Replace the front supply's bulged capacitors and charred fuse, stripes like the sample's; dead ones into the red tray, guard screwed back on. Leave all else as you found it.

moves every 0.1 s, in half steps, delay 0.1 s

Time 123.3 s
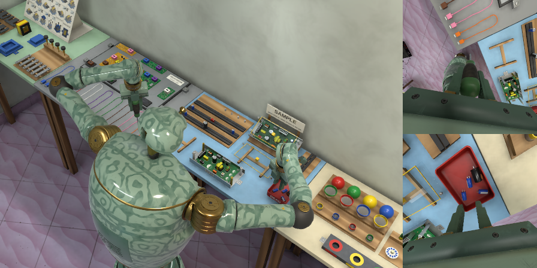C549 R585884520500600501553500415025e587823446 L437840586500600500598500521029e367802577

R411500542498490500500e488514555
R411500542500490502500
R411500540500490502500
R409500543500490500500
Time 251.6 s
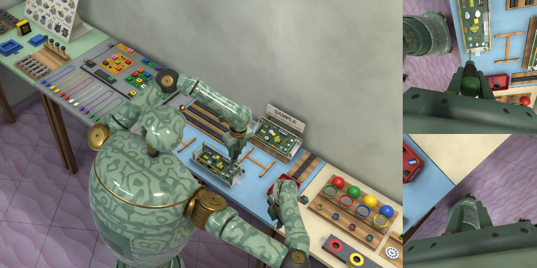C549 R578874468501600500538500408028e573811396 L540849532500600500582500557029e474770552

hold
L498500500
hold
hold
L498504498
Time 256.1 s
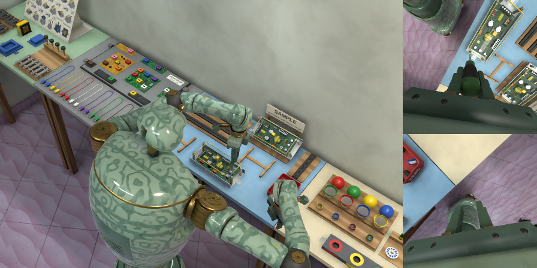C549 R578874468501600500538500408028e573811396 L540848533500600500526500597029e479808567

L498498502500384502500
L496498502498382502500
L496498502500384500500
L496498500500384500500
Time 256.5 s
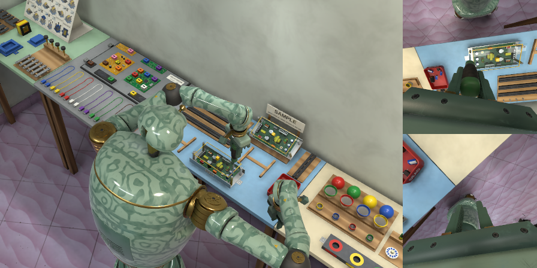C549 R578874468501600500538500408028e573811396 L540848533500600500440500580029e477800568

L498498500500382500500
L498498500500384500500
L496498500498382502500
L496498500498382502500
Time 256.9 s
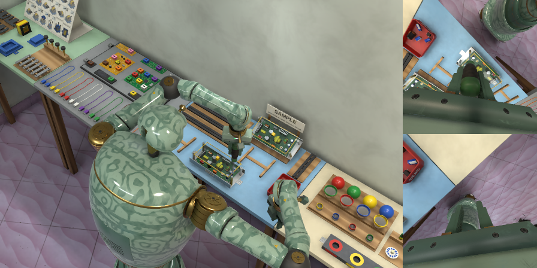C549 R578874468501600500538500408028e573811396 L540848533501600500400501504029e475790566

L496498498500384500500
L496500498500386500500
L498498498500384500500e497466480
L498498496500382500500e497486492
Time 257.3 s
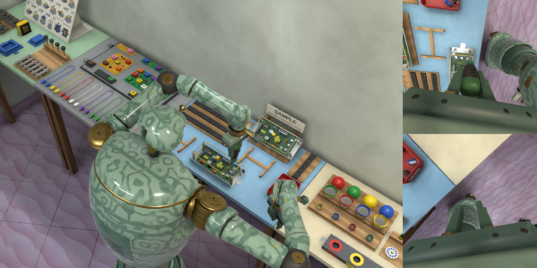C549 R578874468501600500538500408028e573811396 L539849533500600500434500425029e474780563

L498498496498382502500e500498498
L500498498498382502500e504500496
L500498498500384500500e502502500
L500500498500386500500e500500500
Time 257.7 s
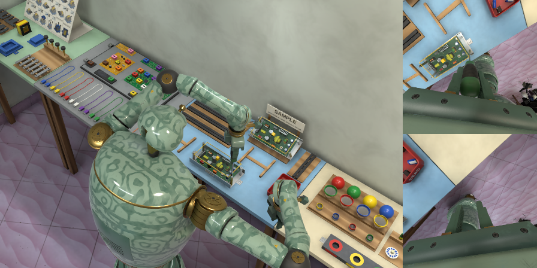C549 R578874468501600500538500408028e573811396 L539848533500600500519500402029e474778561

L500500498498384500500e502502500
L502498498500382500500e500502500
L502498498500382500500e502494494
L502500498500384500500
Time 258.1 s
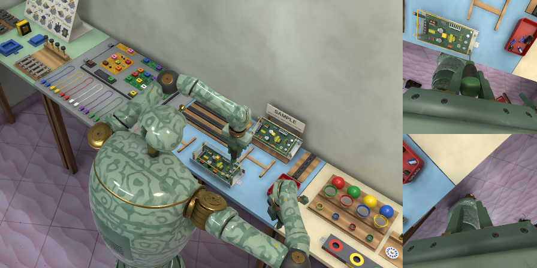C549 R578874468501600500538500408028e573811396 L540849532500600500588500453029e474779561

L500500500500384500500
L500500500500382500500
L502500502500392500500e501462456
L502500502500432500500
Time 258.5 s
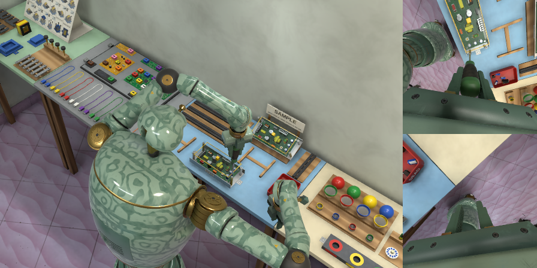C549 R578874468501600500538500408028e573811396 L540849532500600500596500529029e474772555

L500500500
hold
L498500500500500500500
hold
